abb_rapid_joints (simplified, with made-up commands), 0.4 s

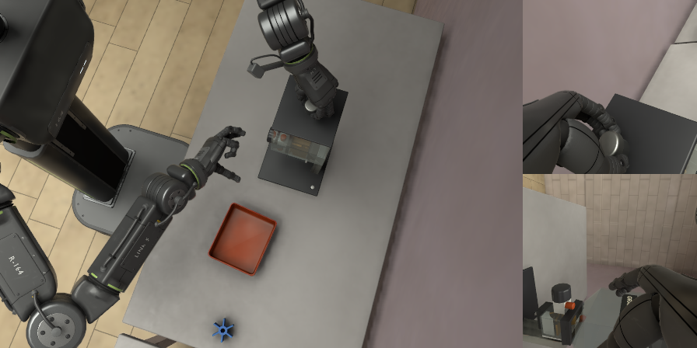R joints 61 47 -84 124 37 -28 -25, 463 5 268, 71 28 -64, -26 96 14, 81, tips 13 -11 103, 20 89 104, 5 90 105, -9 33 56, -18 32 50. L joints 100 42 -95 98 77 -60 37, 585 116 379, 0 0 -100, -91 42 0, 21, tips 13 -22 104, 20 -54 105, 6 -56 105, -8 -34 49, -18 -34 44. Torso joints 844. Base. Camera 601 -261 1251, -8 24 -97, 95 30 0
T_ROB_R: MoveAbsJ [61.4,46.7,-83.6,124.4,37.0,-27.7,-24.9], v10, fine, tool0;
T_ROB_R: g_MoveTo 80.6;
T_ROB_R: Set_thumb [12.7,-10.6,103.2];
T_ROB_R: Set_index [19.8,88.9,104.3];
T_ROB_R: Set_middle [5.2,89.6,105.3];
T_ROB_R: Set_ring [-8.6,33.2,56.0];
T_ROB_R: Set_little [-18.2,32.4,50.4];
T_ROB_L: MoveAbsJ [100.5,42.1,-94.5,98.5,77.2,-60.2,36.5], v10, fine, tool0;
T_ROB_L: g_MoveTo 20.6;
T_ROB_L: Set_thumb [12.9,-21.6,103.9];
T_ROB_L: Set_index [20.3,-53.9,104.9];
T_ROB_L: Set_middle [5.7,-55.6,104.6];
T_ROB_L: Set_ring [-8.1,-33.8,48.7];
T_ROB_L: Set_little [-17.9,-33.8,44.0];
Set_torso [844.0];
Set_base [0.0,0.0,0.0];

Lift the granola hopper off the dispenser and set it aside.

T_ROB_R: MoveAbsJ [61.3,46.8,-83.5,124.5,37.0,-27.7,-24.8], v10, fine, tool0;
T_ROB_R: Set_thumb [12.5,-10.3,103.3];
T_ROB_R: Set_index [19.9,89.0,104.3];
T_ROB_R: Set_middle [5.3,89.6,105.3];
T_ROB_R: Set_ring [-8.6,33.3,56.4];
T_ROB_R: Set_little [-18.0,32.4,50.4];
T_ROB_L: MoveAbsJ [101.1,42.0,-94.0,98.3,77.9,-61.0,36.1], v10, fine, tool0;
T_ROB_L: g_MoveTo 5.8;
T_ROB_L: Set_thumb [13.9,-30.6,101.6];
T_ROB_L: Set_index [19.3,-49.9,103.9];
T_ROB_L: Set_middle [5.5,-50.8,102.8];
T_ROB_L: Set_ring [-9.1,-35.5,46.5];
T_ROB_L: Set_little [-18.1,-35.4,42.4];
Set_base [-0.1,0.1,0.0];
